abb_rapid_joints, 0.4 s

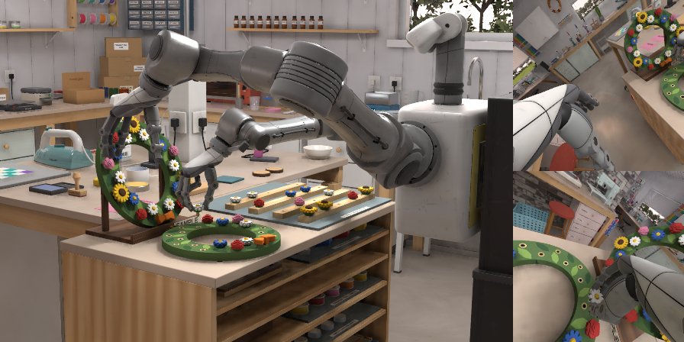R joints 80 32 -72 95 65 -57 34, 685 83 944, 0 0 -100, 63 77 0, 22, tips 16 32 134, 26 71 135, 6 70 135, -12 47 60. L joints 34 117 -21 120 100 -57 33, 523 498 1152, 0 0 -100, -100 0 0, 104, tips 9 10 133, 25 -112 135, 6 -113 135, -11 -113 131. Torso joints 663. Base. Camera -546 1704 1421, 53 -82 -19, -84 -54 1
T_ROB_R: MoveAbsJ [80.2,32.3,-72.3,95.4,65.4,-56.6,33.6], vmax, fine, tool0;
T_ROB_R: g_MoveTo 22.4;
T_ROB_R: Set_thumb [15.5,31.8,133.6];
T_ROB_R: Set_index [25.8,70.8,135.2];
T_ROB_R: Set_middle [5.9,69.9,134.7];
T_ROB_R: Set_ring [-11.6,46.9,60.3];
T_ROB_L: MoveAbsJ [33.9,117.3,-21.3,120.0,100.1,-56.7,32.8], vmax, fine, tool0;
T_ROB_L: g_MoveTo 103.7;
T_ROB_L: Set_thumb [8.8,9.9,133.1];
T_ROB_L: Set_index [24.9,-112.5,134.8];
T_ROB_L: Set_middle [6.5,-112.6,135.3];
T_ROB_L: Set_ring [-11.3,-113.2,131.3];
Set_torso [662.8];
Set_base [0.0,0.0,0.0];

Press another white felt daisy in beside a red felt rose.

T_ROB_R: MoveAbsJ [80.1,32.6,-72.3,95.8,65.3,-56.6,33.6], vmax, fine, tool0;
T_ROB_R: g_MoveTo 7.6;
T_ROB_R: Set_thumb [16.5,63.8,120.6];
T_ROB_R: Set_index [23.6,52.5,129.0];
T_ROB_R: Set_middle [5.8,54.6,128.1];
T_ROB_R: Set_ring [-11.6,47.0,60.3];
Set_base [-0.1,0.1,0.0];
